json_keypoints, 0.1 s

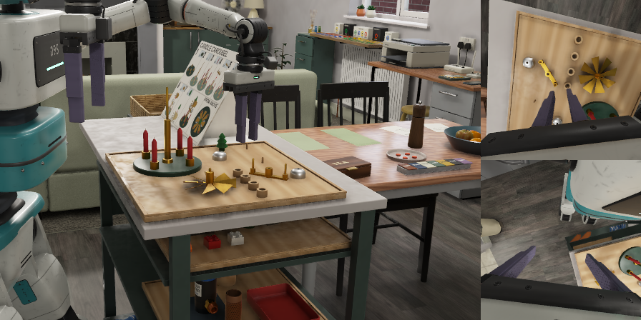R 259 -160 1124, 0 0 -100, 0 100 0, 128. L 541 237 976, -1 0 -100, -72 -70 1, 30. Camera 568 -1217 1357, -3 96 -29, 100 4 3
{"right": {"points": [259.1, -159.7, 1243.7, 259.3, -233.7, 1123.8, 259.4, -85.7, 1123.7]}, "left": {"points": [541.9, 236.6, 1096.2, 522.8, 219.4, 976.4, 558.6, 254.3, 976.1]}}

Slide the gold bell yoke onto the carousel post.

{"right": {"points": [259.3, -160.0, 1243.5, 259.3, -233.9, 1123.4, 259.4, -85.9, 1123.6]}, "left": {"points": [581.7, 231.1, 1077.2, 565.0, 212.6, 957.2, 598.0, 250.2, 957.3]}}
